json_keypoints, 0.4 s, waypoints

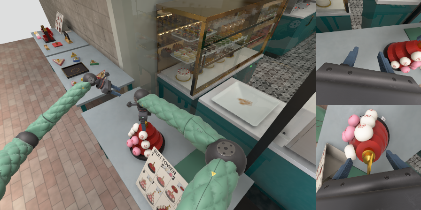R 804 157 247, 0 0 -100, 87 50 0, 97. L 914 461 287, 54 -54 -64, -71 -71 0, 56. Base. Camera 313 -254 998, 61 39 -69, 53 -85 -1
{"right": {"points": [803.9, 157.1, 367.5, 753.4, 127.7, 247.6, 854.3, 186.1, 247.4]}, "left": {"points": [848.8, 526.0, 363.7, 887.3, 433.8, 287.2, 940.8, 487.6, 286.9]}, "base": [0.0, 0.0, 0.000]}

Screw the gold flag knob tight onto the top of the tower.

{"right": {"points": [804.4, 157.6, 367.4, 780.3, 143.5, 247.5, 828.2, 171.2, 247.4]}, "left": {"points": [848.8, 525.8, 363.8, 887.3, 433.6, 287.2, 940.8, 487.5, 286.9]}}
